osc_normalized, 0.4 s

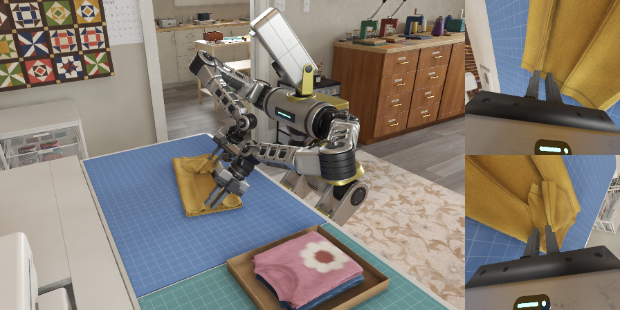R 333 -147 803, 44 -47 -77, 53 -56 64, 13. L 473 113 790, 65 -17 -74, -72 19 -67, 13. Base. Camera 865 993 1395, -43 -80 -42, -87 49 -3

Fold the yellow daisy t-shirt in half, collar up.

[-0.042, 0.047, 0.034, 0.099, 0.061, 0.082, 0.65, -0.059, 0.018, 0.030, -0.008, 0.103, -0.018, 0.65, 0.000, 0.000, 0.000]
